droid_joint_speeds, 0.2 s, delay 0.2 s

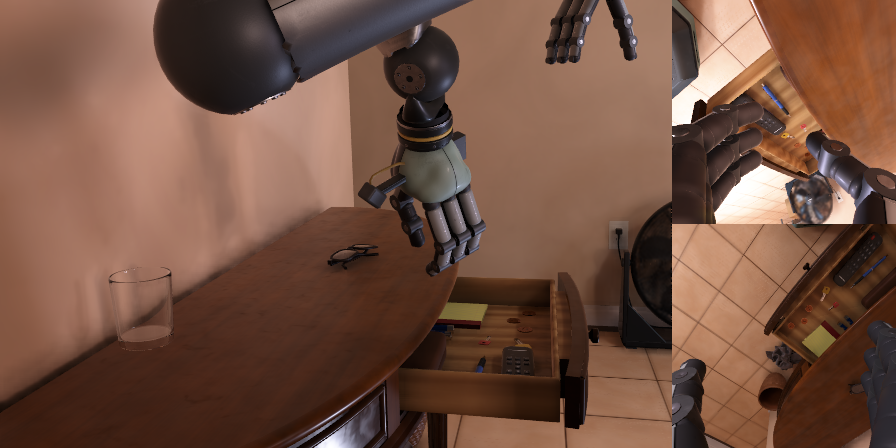R joints 135 28 -126 97 -74 37 62, 544 -197 1074, 0 0 -100, 0 100 0, 126, tips 0 -75 145, 23 74 147, 0 74 147, -23 74 147. L joints 37 63 -44 135 -78 -25 -31, 431 209 848, 32 -27 -91, 95 12 30, 35, tips 0 27 145, 23 -25 147, 0 -25 147, -23 -25 147. Torso joints 688. Camera -256 715 1043, 86 -47 -19, -49 -87 -5

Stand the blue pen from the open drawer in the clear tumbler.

[-0.01, 0.01, 0.00, 0.01, 0.01, -0.02, 0.01, 0.00, 0.000, 0.000, 0.000, 0.000, 0.000, 0.000, 0.000, 0.000, 0.000, 0.000, 0.000, 0.000, 0.95, -0.56, -1.31, -0.49, 0.02, 0.03, 1.14, 0.72, 0.000, 0.000, 0.000, 0.000, 0.000, 0.000, 0.000, 0.000, 0.000, 0.000, 0.000, 0.000, 0.007]
